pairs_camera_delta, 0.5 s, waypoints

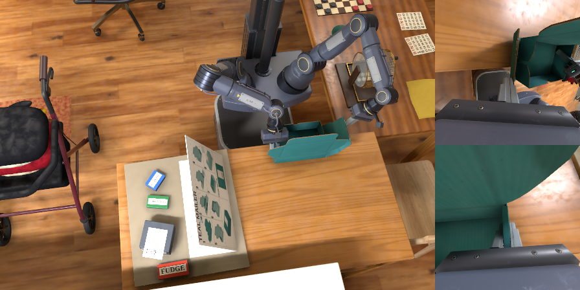R 253 40 1841, 6 85 53, -99 11 -7, 9. L 567 -91 1824, -50 47 73, -85 -12 -51, 0. Base. Camera 2575, 2 -40 -92

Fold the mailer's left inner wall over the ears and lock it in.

R: position x=+0 y=+2 z=+5 rotation rx=+0.1 ry=+0.0 rz=-0.2 grip=-3 | L: position x=-89 y=+35 z=-41 rotation rx=-11.4 ry=+6.5 rz=-7.1 grip=+40 | base forward=+0 left=+0 turn_left=+0.0
